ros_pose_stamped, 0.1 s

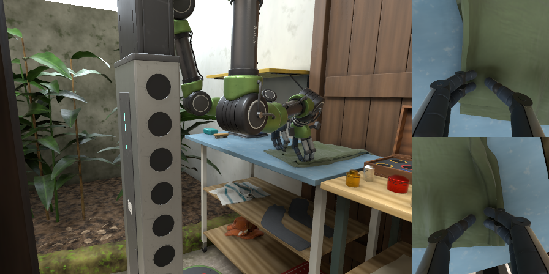R 461 -101 821, 21 -5 -98, -23 -97 0, 13, tips 0 -17 146, 12 15 147, -12 13 146. L 531 76 821, 21 -5 -98, -24 -97 0, 14, tips 0 16 145, 12 -15 147, -12 -14 146. Base. Camera -327 -722 1073, 49 86 -18, 87 -50 0
right_pose: {position: {x: 0.4606, y: -0.1007, z: 0.8215}, orientation: {x: 0.987, y: -0.117, z: 0.108, w: 0.014}}
right_gripper: {position: 0.0133}
right_thumb: {thumb_x: 0.0000, thumb_y: -0.0166, thumb_z: 0.1455}
right_index: {index_x: 0.0115, index_y: 0.0148, index_z: 0.1467}
right_middle: {middle_x: -0.0115, middle_y: 0.0128, middle_z: 0.1460}
left_pose: {position: {x: 0.5312, y: 0.0764, z: 0.8209}, orientation: {x: 0.987, y: -0.118, z: 0.109, w: 0.013}}
left_gripper: {position: 0.0135}
left_thumb: {thumb_x: 0.0000, thumb_y: 0.0160, thumb_z: 0.1453}
left_index: {index_x: 0.0115, index_y: -0.0151, index_z: 0.1469}
left_middle: {middle_x: -0.0115, middle_y: -0.0142, middle_z: 0.1457}
base: {forward: 0.0000, left: 0.0000, turn_left: 0.000}

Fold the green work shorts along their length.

right_pose: {position: {x: 0.4450, y: -0.1051, z: 0.8169}, orientation: {x: 0.990, y: -0.095, z: 0.103, w: 0.010}}
right_gripper: {position: 0.0164}
right_thumb: {thumb_x: 0.0000, thumb_y: -0.0161, thumb_z: 0.1457}
right_index: {index_x: 0.0115, index_y: 0.0146, index_z: 0.1469}
right_middle: {middle_x: -0.0115, middle_y: 0.0190, middle_z: 0.1481}
left_pose: {position: {x: 0.5037, y: 0.0776, z: 0.8143}, orientation: {x: 0.990, y: -0.097, z: 0.103, w: 0.013}}
left_gripper: {position: 0.0153}
left_thumb: {thumb_x: 0.0000, thumb_y: 0.0164, thumb_z: 0.1454}
left_index: {index_x: 0.0115, index_y: -0.0149, index_z: 0.1461}
left_middle: {middle_x: -0.0115, middle_y: -0.0175, middle_z: 0.1480}
base: {forward: -0.0001, left: 0.0002, turn_left: 0.000}
